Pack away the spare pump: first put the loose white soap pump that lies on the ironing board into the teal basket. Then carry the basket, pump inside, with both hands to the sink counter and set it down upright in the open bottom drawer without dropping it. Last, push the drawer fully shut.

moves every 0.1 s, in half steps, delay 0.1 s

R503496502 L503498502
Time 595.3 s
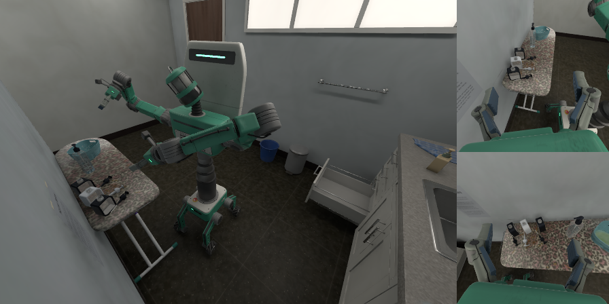C535 R320586482460558429435536567116e319612576 L415605392422546542536478591116e537559390

B500499500
B499495500
B498490501
L499496502 B497484501
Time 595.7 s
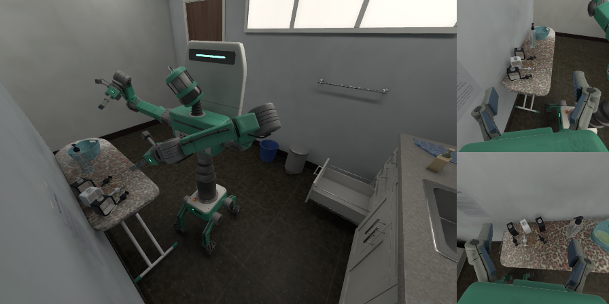C535 R320586482460558429435536567116e318612577 L414605392422546542536478591116e536559391

B495479501
R495500504 B494474502
L496496507 B493469502
B493465502
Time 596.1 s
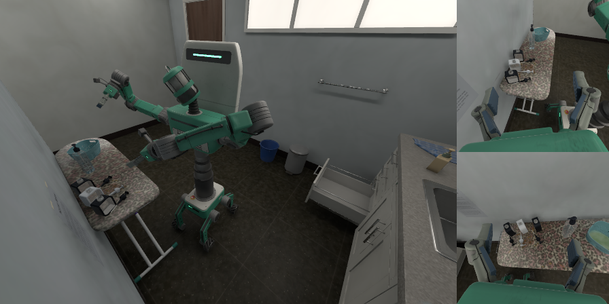C535 R314586488460558429434536566116e312612582 L408605398422546542536478591116e530559397

B492461502
B491457503
B490452503
B489448504
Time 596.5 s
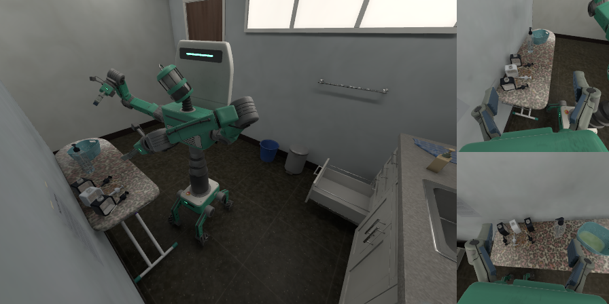C535 R301586499461558429434536566116e299612593 L396605410421546541535478591116e519559409

B488444504
B487441504
B487438503
B487435504
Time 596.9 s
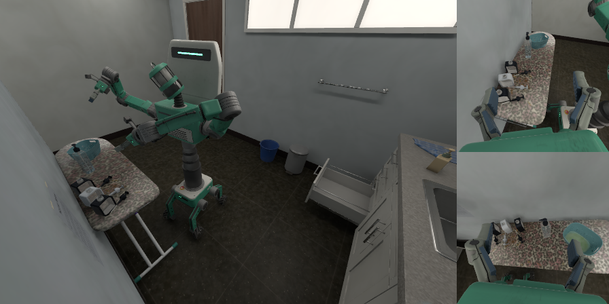C535 R283586514462558428433536565116e281612607 L379605426421546541534478591116e503559426

B486433504
B485431504
B485429504
B485427505
